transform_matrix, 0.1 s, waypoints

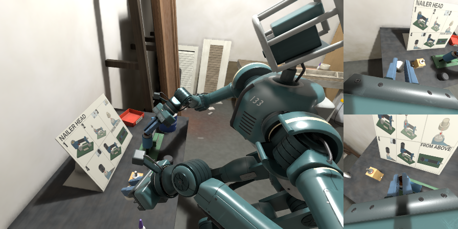R 488 -37 776, 65 39 -65, 51 -86 0, 9. L 460 299 840, 71 -28 -65, -37 -93 0, 20. Base. Camera 340 617 1271, 6 -85 -52, -99 -11 5
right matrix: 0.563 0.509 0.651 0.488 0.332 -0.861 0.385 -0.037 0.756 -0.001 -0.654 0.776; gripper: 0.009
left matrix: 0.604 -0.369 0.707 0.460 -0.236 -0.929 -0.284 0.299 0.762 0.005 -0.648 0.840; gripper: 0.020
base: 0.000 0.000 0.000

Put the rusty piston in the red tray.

right matrix: 0.562 0.512 0.649 0.489 0.333 -0.859 0.390 -0.039 0.757 -0.003 -0.653 0.782; gripper: 0.000
left gripper: 0.013
base: 0.000 0.000 -0.001
